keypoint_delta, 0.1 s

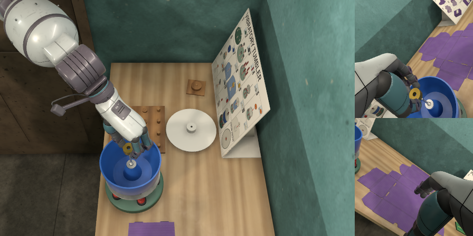R -202 891 94, 0 100 -1, 100 0 8, 119, tips 21 -14 152, 30 130 154, 6 130 154. L -99 839 467, 1 100 1, -88 0 47, 21, tips 21 -37 153, 34 -80 155, 9 -76 154. Base. Camera 1098, 3 83 55, 100 -3 0

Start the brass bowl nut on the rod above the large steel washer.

Rt500500500i500500500m500500500 L499516500513500493487500506t503483495i498511497m500506497 B500500500
